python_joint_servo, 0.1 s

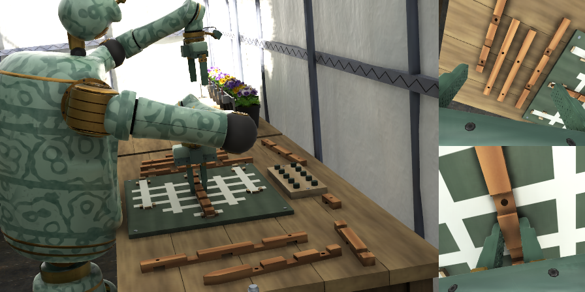R joints 85 13 -89 113 -145 116 -19, 372 6 14, 0 0 -100, 99 -17 0, 21. L joints 120 60 -86 89 153 -141 -94, 517 385 251, 0 0 -100, 1 -100 0, 110. Torso joints 236. Base. Camera -75 -1636 515, 29 93 -23, 94 -32 -10
right.servo_j([1.487, 0.221, -1.553, 1.977, -2.527, 2.016, -0.332])
right.gripper.move(0.021)
left.servo_j([2.102, 1.046, -1.504, 1.551, 2.675, -2.458, -1.648])
left.gripper.move(0.110)
torso.move(0.236)
base.move(0.000, 0.000, 0.000)

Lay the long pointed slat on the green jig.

right.servo_j([1.486, 0.220, -1.554, 1.973, -2.527, 2.014, -0.333])
right.gripper.move(0.037)
left.servo_j([2.103, 1.046, -1.505, 1.549, 2.676, -2.460, -1.648])
